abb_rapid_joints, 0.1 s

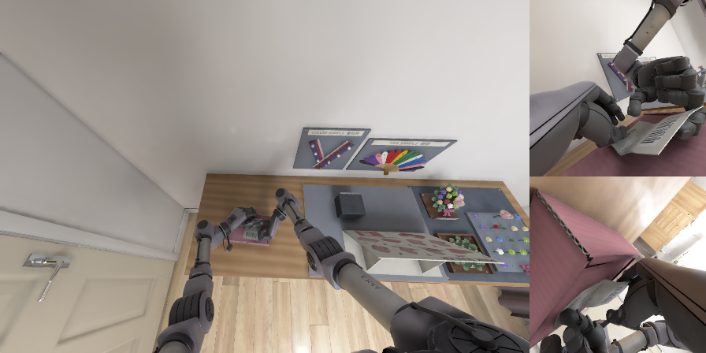R joints 25 -3 41 61 -104 133, 406 -22 880, 15 99 -7, -91 11 -40, 16, tips 15 25 124, 22 69 126, 5 43 74, -11 40 66, -27 38 59. L joints 22 -6 41 88 -64 -101, 482 -50 863, 10 -72 -69, -43 59 -68, 8, tips 15 -37 123, 22 -60 125, 5 -60 125, -11 -40 66, -27 -38 60. Torso joints 786. Base. Camera 223 -21 1722, 47 -15 -87, -32 -95 0
T_ROB_R: MoveAbsJ [25.3,-2.6,41.2,61.2,-104.2,132.6], vmax, fine, tool0;
T_ROB_R: g_MoveTo 16.2;
T_ROB_R: Set_thumb [14.6,24.9,124.4];
T_ROB_R: Set_index [22.4,69.0,125.6];
T_ROB_R: Set_middle [5.0,43.3,74.1];
T_ROB_R: Set_ring [-11.3,40.2,66.0];
T_ROB_R: Set_little [-27.1,38.0,59.1];
T_ROB_L: MoveAbsJ [22.1,-6.1,41.0,87.7,-64.1,-101.2], vmax, fine, tool0;
T_ROB_L: g_MoveTo 8.4;
T_ROB_L: Set_thumb [15.4,-36.9,123.1];
T_ROB_L: Set_index [21.6,-60.4,125.1];
T_ROB_L: Set_middle [5.0,-60.2,124.8];
T_ROB_L: Set_ring [-11.3,-40.3,65.7];
T_ROB_L: Set_little [-27.0,-37.6,59.5];
Set_torso [786.3];
Set_base [0.0,0.0,0.0];

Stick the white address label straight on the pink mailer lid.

T_ROB_R: MoveAbsJ [24.6,-2.7,42.4,61.3,-104.5,133.1], vmax, fine, tool0;
T_ROB_R: g_MoveTo 16.3;
T_ROB_R: Set_thumb [14.7,25.4,123.8];
T_ROB_R: Set_index [22.7,69.3,125.7];
T_ROB_R: Set_middle [5.0,43.3,74.3];
T_ROB_R: Set_ring [-11.4,39.9,65.8];
T_ROB_R: Set_little [-27.3,37.9,58.5];
T_ROB_L: MoveAbsJ [21.7,-5.9,39.9,87.7,-64.0,-102.0], vmax, fine, tool0;
T_ROB_L: g_MoveTo 45.9;
T_ROB_L: Set_thumb [10.7,0.8,125.1];
T_ROB_L: Set_index [21.2,-60.8,125.2];
T_ROB_L: Set_ring [-11.5,-40.3,65.8];
T_ROB_L: Set_little [-27.3,-37.4,59.1];
Set_torso [785.5];
Set_base [0.1,-0.3,0.0];
